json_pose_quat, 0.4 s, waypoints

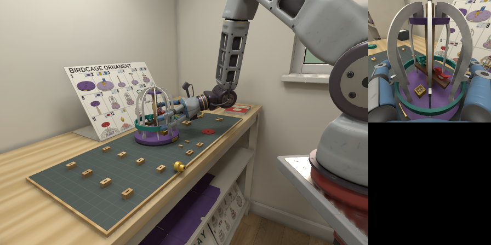R 698 -394 890, 96 13 -24, 14 -99 2, 126, tips 19 -81 142, 18 80 143, -18 81 143, -18 -81 143. Base. Camera 641 311 1105, -4 -94 -33, -100 5 -2
{"arm": {"position": [0.698, -0.394, 0.890], "rotation": [0.036, -0.784, -0.063, -0.617], "gripper": 0.126, "thumb": [0.019, -0.081, 0.142], "index": [0.018, 0.080, 0.143], "middle": [-0.018, 0.081, 0.143], "ring": [-0.018, -0.081, 0.143]}, "base": [0.000, 0.000, 0.000]}

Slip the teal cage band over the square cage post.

{"arm": {"position": [0.698, -0.394, 0.866], "rotation": [0.039, -0.781, -0.068, -0.620], "index": [0.018, 0.081, 0.143], "middle": [-0.018, 0.074, 0.146], "ring": [-0.018, -0.074, 0.146]}}
